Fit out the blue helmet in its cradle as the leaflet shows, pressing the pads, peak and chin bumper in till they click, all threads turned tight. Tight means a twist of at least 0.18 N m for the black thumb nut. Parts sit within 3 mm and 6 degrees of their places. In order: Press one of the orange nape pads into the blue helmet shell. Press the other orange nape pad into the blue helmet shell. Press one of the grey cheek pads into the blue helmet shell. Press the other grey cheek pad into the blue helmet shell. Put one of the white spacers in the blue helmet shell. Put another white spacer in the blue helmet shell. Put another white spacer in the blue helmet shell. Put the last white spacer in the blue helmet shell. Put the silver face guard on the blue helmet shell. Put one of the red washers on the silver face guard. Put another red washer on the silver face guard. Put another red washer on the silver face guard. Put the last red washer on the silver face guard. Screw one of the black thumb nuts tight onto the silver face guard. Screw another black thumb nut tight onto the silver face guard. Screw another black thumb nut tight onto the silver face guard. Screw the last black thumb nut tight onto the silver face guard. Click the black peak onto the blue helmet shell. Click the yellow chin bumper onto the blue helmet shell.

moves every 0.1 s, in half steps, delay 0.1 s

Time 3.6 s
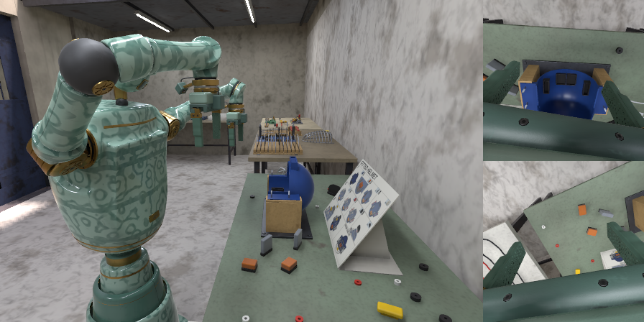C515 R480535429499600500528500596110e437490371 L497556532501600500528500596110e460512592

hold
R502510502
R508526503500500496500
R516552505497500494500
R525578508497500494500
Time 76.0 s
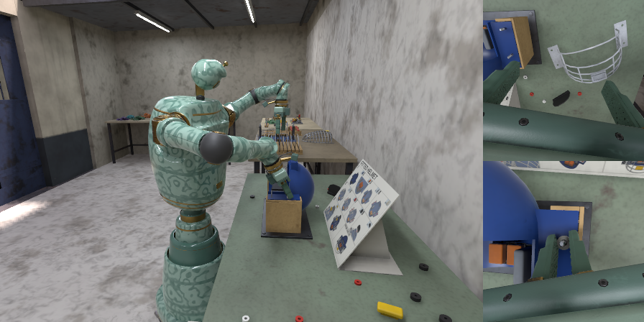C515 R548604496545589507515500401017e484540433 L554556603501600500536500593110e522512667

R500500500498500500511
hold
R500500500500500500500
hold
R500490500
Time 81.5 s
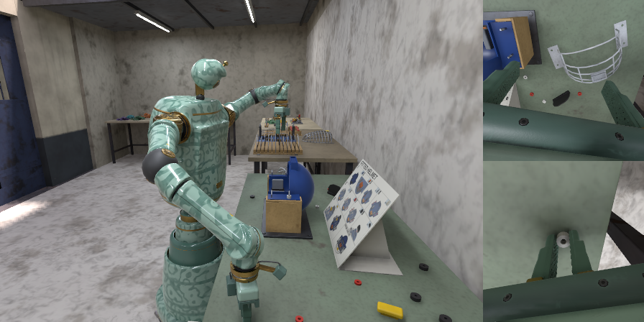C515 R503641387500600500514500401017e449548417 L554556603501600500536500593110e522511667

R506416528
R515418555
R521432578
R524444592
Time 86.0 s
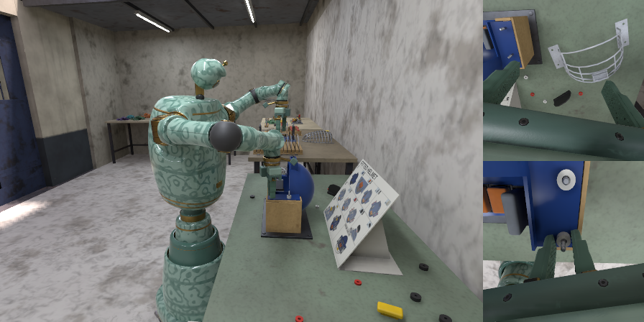C515 R530604498500600500515500401027e491533439 L556559601501600501539499592110e525512665

R500456498 L543566446500522500500e556516457
R497428488 L551572439498526500500e559508444
R494408474 L553574437498526500460
R487410447 L552574435498528498460
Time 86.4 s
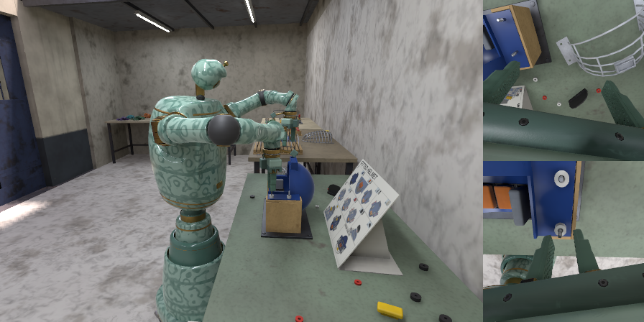C515 R530591495500600500515500401027e488525437 L566574589499600501554500584099e537514654

R479426422 L552574435498528498460
R476440408 L552572435498526498466
R475446404 L552572435498524498500
R475448400 L552576435498524498500
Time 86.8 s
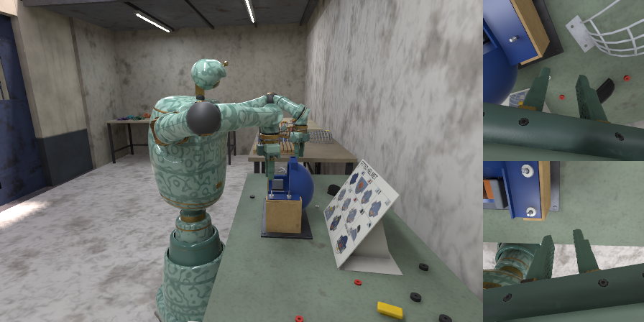C515 R526577477500600500515500401027e473518427 L577589576499600501569500573036e548519639

R473450400 L550576435500526498500
R473452400 L549578437500526498500
R473452400 L545580438498524498500
R471450400 L539586440498524498500
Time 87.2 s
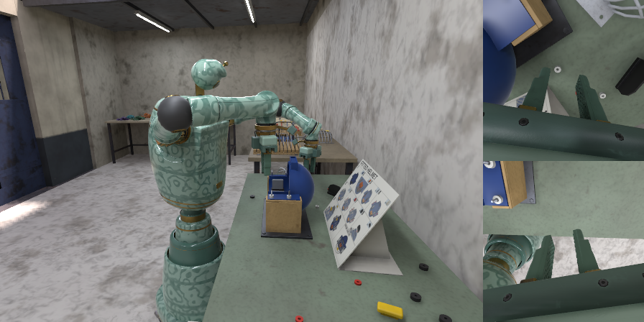C515 R521568459500600500515500401027e461515422 L586604564499600501579500561036e554527627

R471450400 L533588445498524496500
R471452402 L526590455498526496500
R474454410 L519586468498526498500e501556448
R482462431 L511570483500518498500
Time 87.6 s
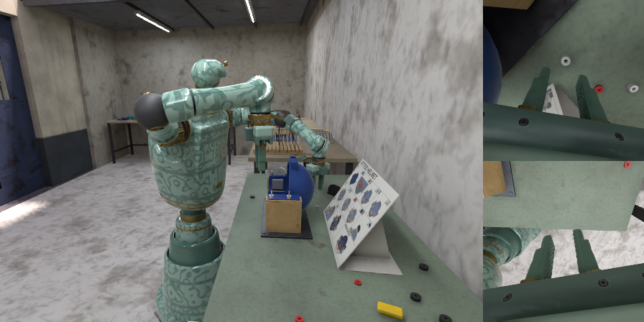C515 R515557439500600501515501401027e447513419 L592622554499600501589501546036e557540612

R488474455 L506546495500510496500
R494488478 L502524500
R497496494
hold
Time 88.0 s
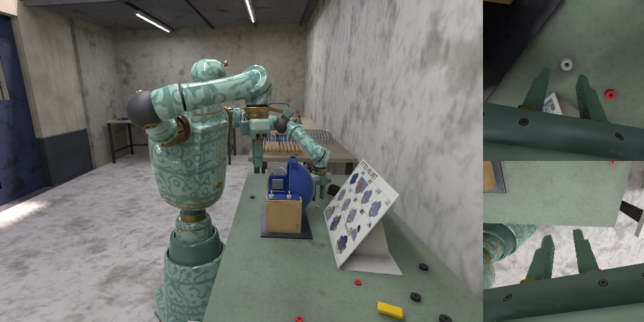C515 R513553431500600500515500401027e443512419 L593631553500600501592500540036e557547607

L500498502500500500500
L500502502
R500500500 L503514506
L505528508500498500500
L503538508
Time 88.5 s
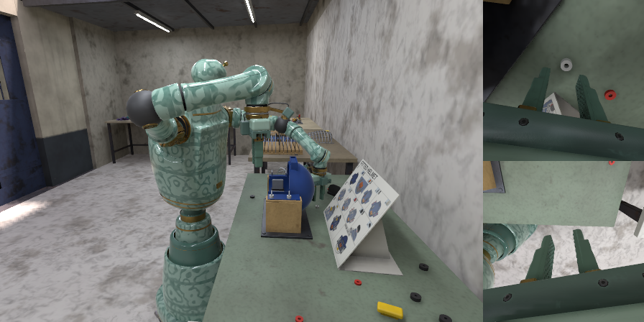C515 R513553431500600500515500401027e443511419 L593632553500600501592500540036e557547607

L500542504
L500534500
L500522500
L500510500
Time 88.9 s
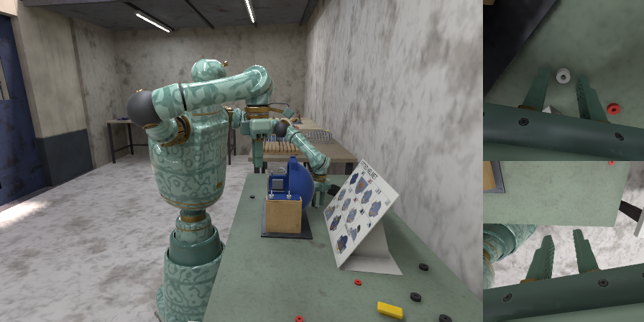C515 R513553431500600500515500401027e443512419 L593640554500600501592500540036e556553606

L500504500
hold
L500500500500500500464
hold
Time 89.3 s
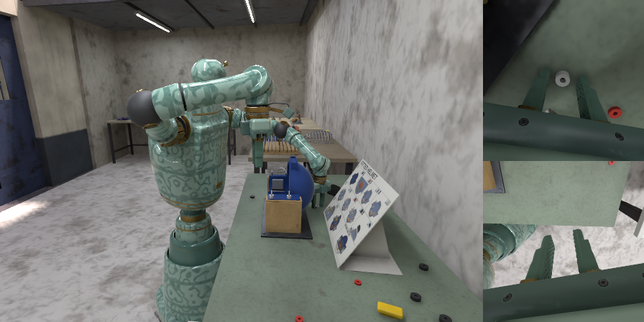C515 R513553431500600500515500401027e443512419 L594642554500600501592500540035e555554605

hold
hold
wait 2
L498478500
L498454500
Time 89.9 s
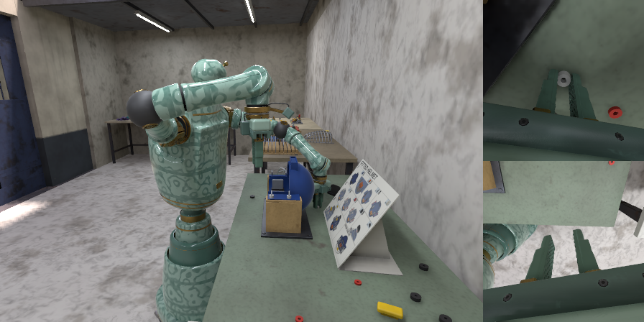C515 R513553431500600500515500401027e443512419 L594642554500600501592500540017e555554605

L500422500
L500402500e508436521
L500388500
L496386500
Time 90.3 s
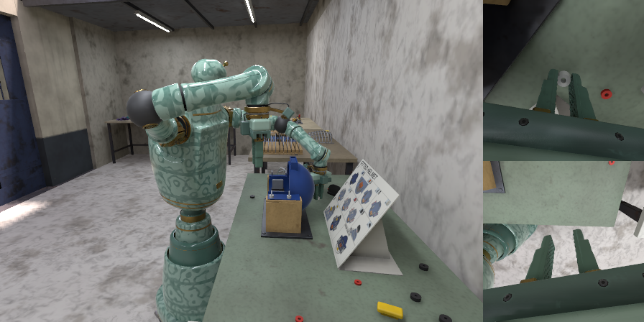C515 R513553431500600500515500401027e443511419 L594627554501600500591499540017e557545609

L490386505
L483390510
L461402518
L438414526
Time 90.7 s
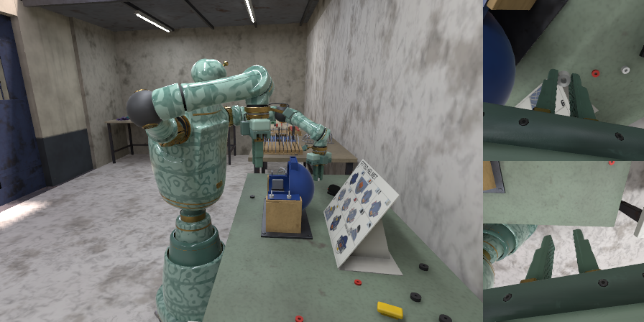C515 R513553431500600500515500401027e443511419 L592604554501600500591499541017e557531615

L418428531e481442556
L408440530
L398454531
L398470529
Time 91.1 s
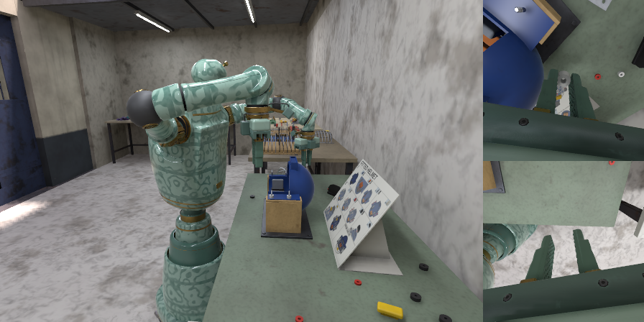C515 R513553431500600500515500401027e443512419 L577588560501600500591499541017e553520627

L412506528502502502500
L434542522
L463554513
L484544505
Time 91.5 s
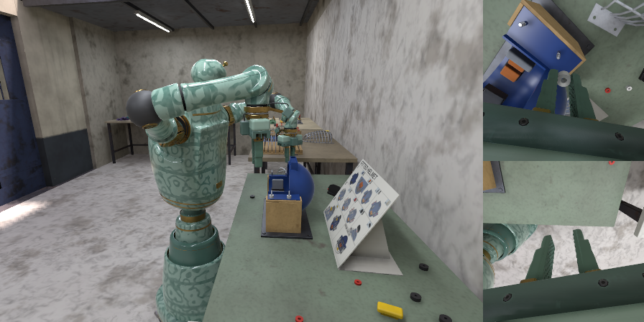C515 R513553431500600500515500401027e443512419 L559589565501600500592499540017e550518634

L496524500
hold
L500500500
hold
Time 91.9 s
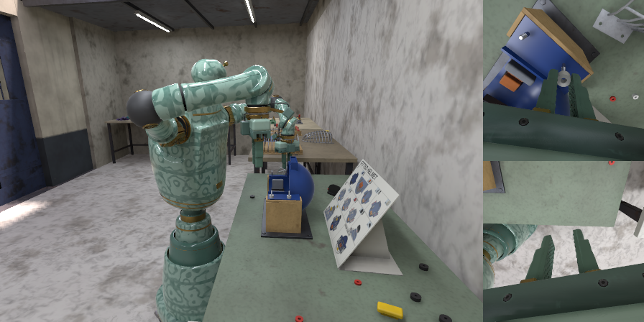C515 R513553431500600500515500401027e443512419 L557595565501600500592499540017e551521634

hold
L500504500500498500500
L498508500
L498510502500498500500
L498514502
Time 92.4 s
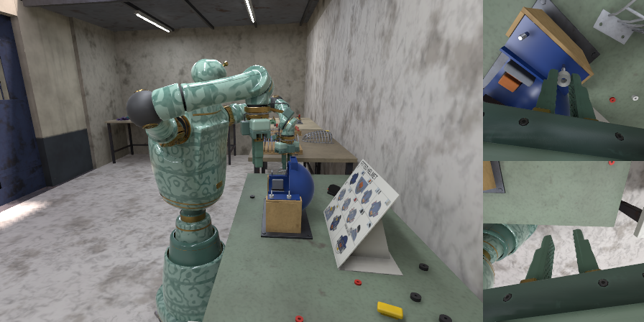C515 R513553431500600500515500401027e443512419 L557596566501600501591499541017e551522634

L500520500
L500524500
L500528500
L500528500
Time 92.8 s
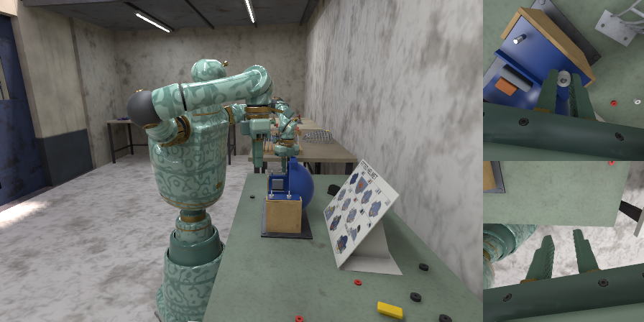C515 R513553431500600500515500401027e443512419 L557600566501600501591499541017e551524634

L500524500
L500514500
L500506500
hold
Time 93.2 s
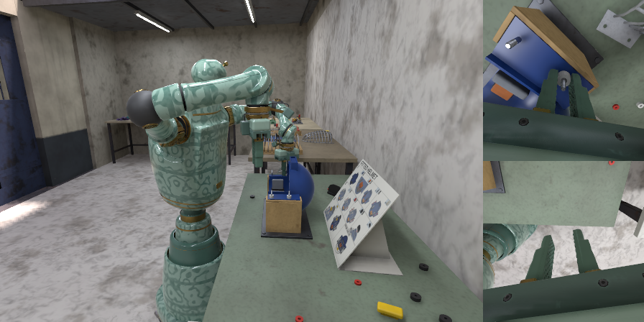C515 R513553431500600500515500401027e443512419 L557604566501600501591499541017e552526633

hold
L500502500500500500511
L500496500
L500478500
L500460500
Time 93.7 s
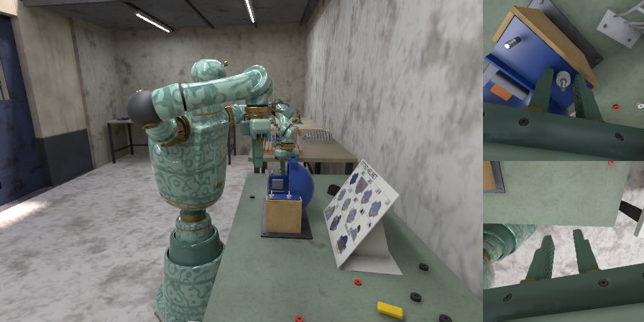C515 R513553431500600500515500401027e443512419 L557604566500600501591499541028e552525634

L500446502502510500500
L500440502506522501500
L502446502508530503500
L506456499508534503500
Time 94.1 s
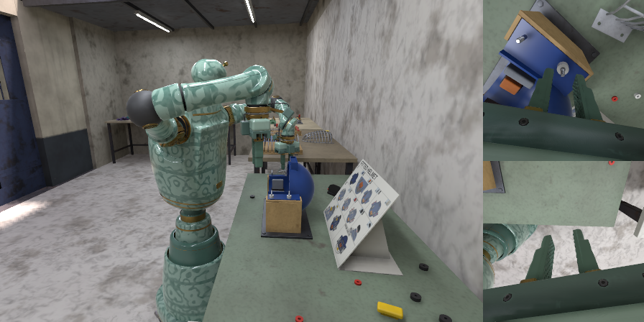C515 R513553431500600500515500401027e443512419 L557594566500600502594499534028e551521634

L514466499508536503500
L524470498510536501500
L532472495510536499500
L536476493510538499509
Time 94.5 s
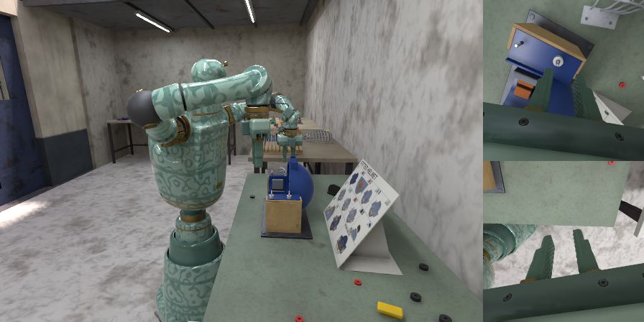C515 R513553431500600500515500401027e443512419 L561585565500600510600499506028e551516630

L542482494510538499500
L546488494510536499500
L552494495508536497500
L558502495508536497500
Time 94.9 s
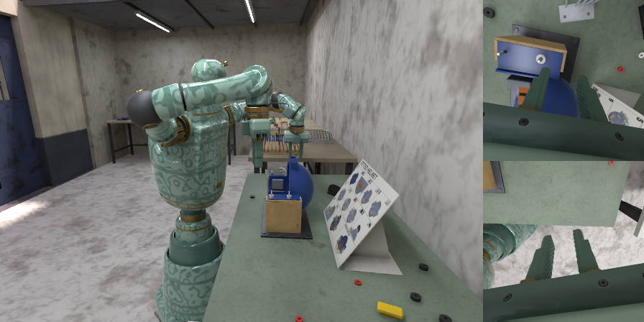C515 R513553431500600500515500401027e443512419 L568582564503599516598500482037e553516625

L562512496508536497500
L566518496508536495500
L570526498507536493500
L574530497507536493500
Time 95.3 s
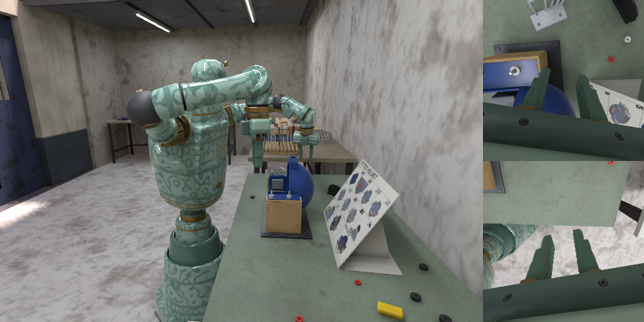C515 R513553431500600500515500401027e443512419 L581584564509598520591500458037e555520621

L576536499507536493500
L578540501507536493500
L583544503505538491500
L587546504505538490500e504542482
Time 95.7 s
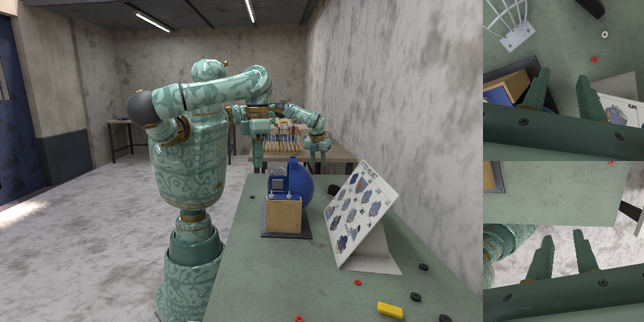C515 R513553431500600500515500401027e443512419 L597591564517596523576501436037e557529616

L589550508505536490500
L591554510505536490500
L591558512503536490500
L587562512503538490500
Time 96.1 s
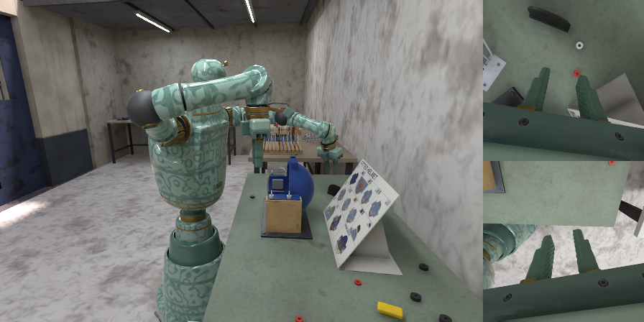C515 R513553431500600500515500401027e443511419 L615601565528594521557502418037e557538611

L577566511503538488500
L561570507501538488500
L538576503501536488500
L518578498501532488500
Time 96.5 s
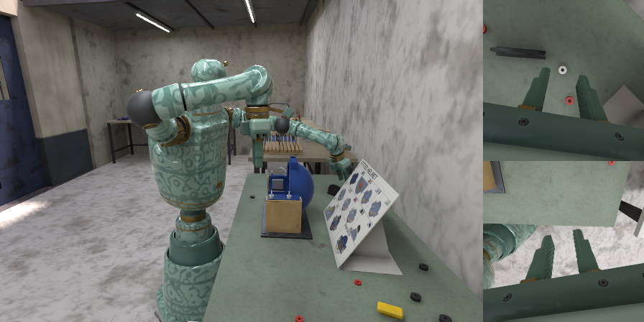C515 R513553431500600500515500401027e443511419 L632617568539591514530502405037e556551605

L506564497499522490500
L502546498499512494500
L502524500
L500508500498502498500
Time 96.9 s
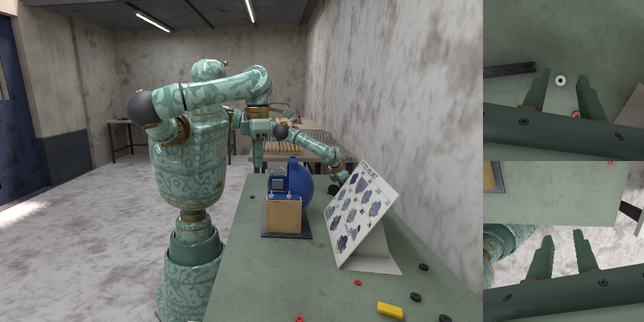C515 R513553431500600500515500401027e443511419 L633628568544589509517502401037e555556605

hold
hold
L498516498500500500500e499502490
L496532498
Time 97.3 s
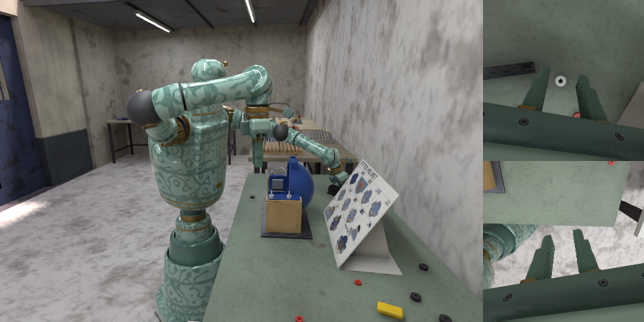C515 R513553431500600500515500401027e443511419 L633630568545589508516501401037e554557605

L494542499
L496544500
L500534500
L500524500
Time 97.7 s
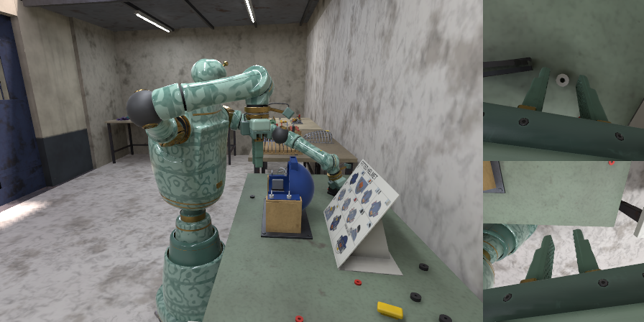C515 R513553431500600500515500401027e443511419 L632638568545589508516501401037e553562601

hold
hold
hold
L500500500500500500464
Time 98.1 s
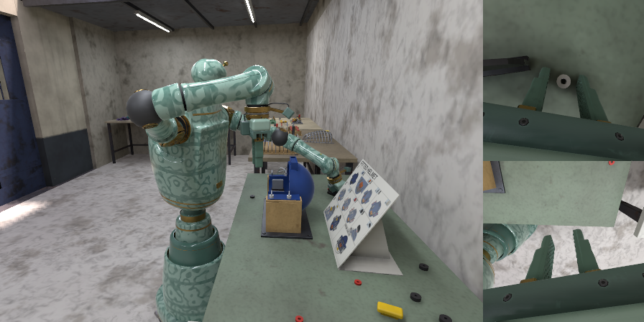C515 R513553431500600500515500401027e443511419 L632640568545589508516501401037e552562600

hold
hold
hold
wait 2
L498480500
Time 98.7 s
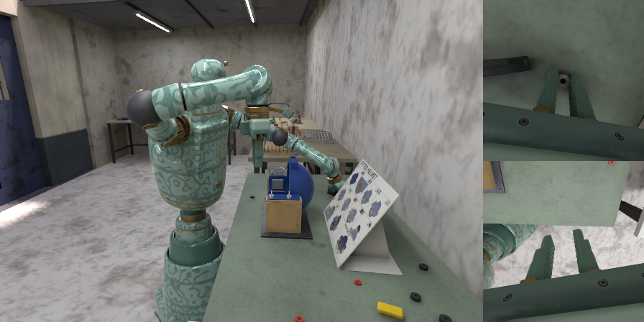C515 R513553431500600500515500401027e443511419 L632641568545589508516501401016e552562600

L498458500500504500500
L500430498502516500500
L500416496500530500500
L491412495500538500500
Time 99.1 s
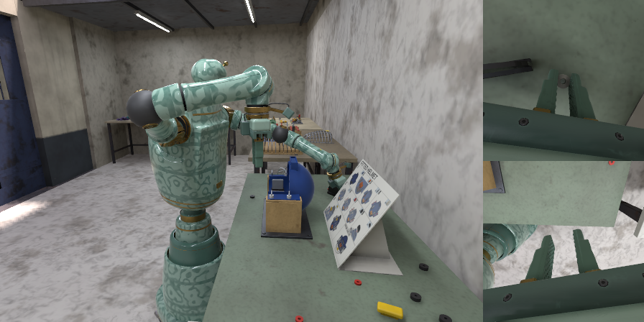C515 R513553431500600500515500401027e443511419 L632633567546589506511501401016e554558606

L481416494500540502500e504450566
L463422491500540502500e500452566
L443426491500540502500
L421432493500540502500
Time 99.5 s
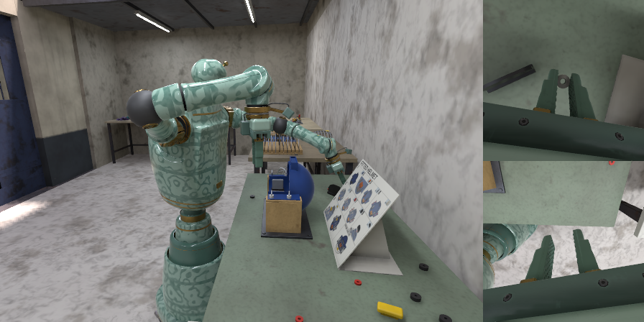C515 R513553431500600500515500401027e443511419 L629615566545589494484501401016e555548620

L409436494500540502500
L405440496500538502500
L407442498500538502500
L408442502500540502500
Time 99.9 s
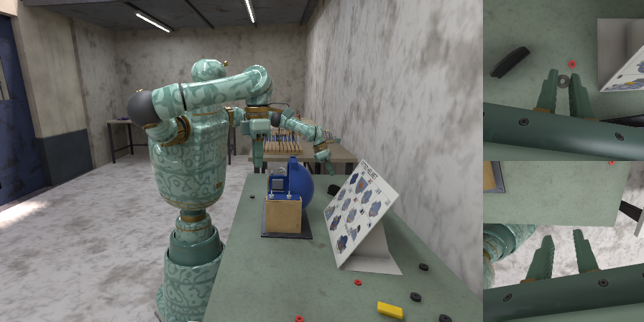C515 R513553431500600500515500401027e443512419 L611602564542589482457502410016e552542635

L410442506500540502500
L410442508500540502500
L412444508500540502500
L415448510500540502500
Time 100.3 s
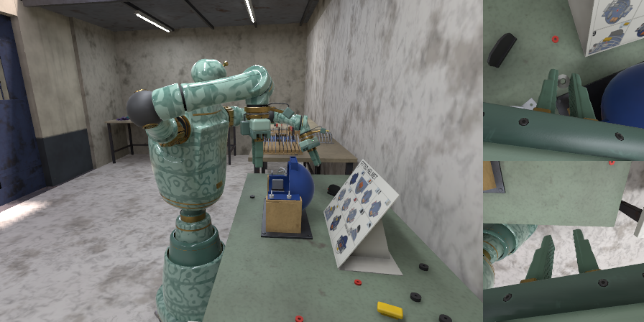C515 R513553431500600500515500401027e443512419 L590588565534589470431502427016e544536650

L414454508500540502500e471478539
L412460508500540502500
L410468506500540502500
L410480504500540502500
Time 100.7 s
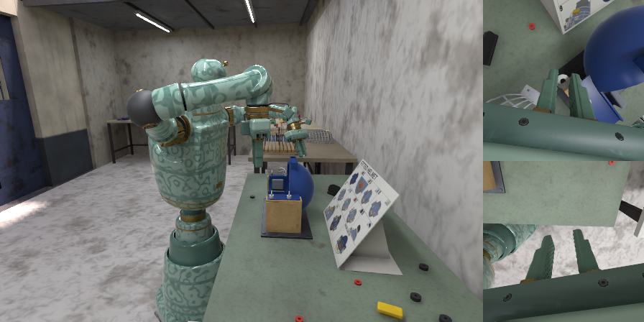C515 R513553431500600500515500401027e443511419 L575580567526589463416502446016e539533656

L410492502500540502500
L409508498500540502500
L411520496500540502500
L415530496500540502500
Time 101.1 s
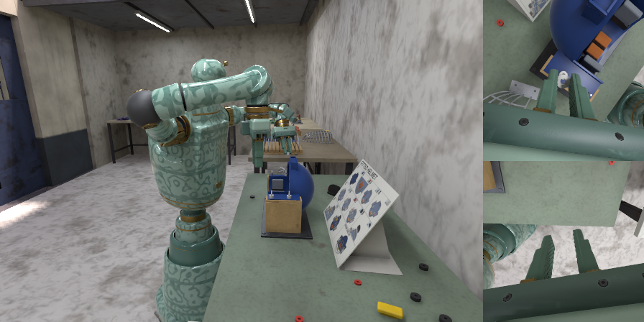C515 R513553431500600500515500401027e443511419 L556578567514589457404502472016e535533661

L423538497500540502500
L446548497500538502500
L470554499500534502500
L488552501500522502500
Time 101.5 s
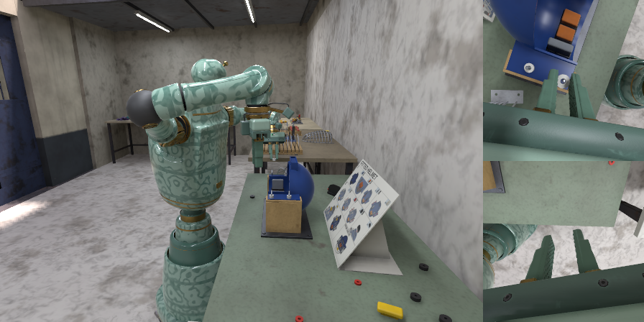C515 R513553431500600500515500401027e443511419 L540587566499590456400501503016e534538662

L496542502500510500500
L498524500
hold
L500500500
